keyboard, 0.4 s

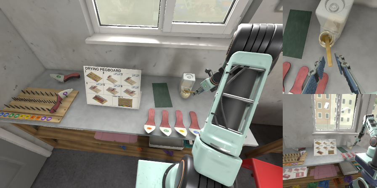R 405 627 560, -13 94 31, 90 -2 43, 36. Base. Head 6 49. Camera 757, 0 75 66, 100 0 0

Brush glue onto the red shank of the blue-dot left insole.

> x26
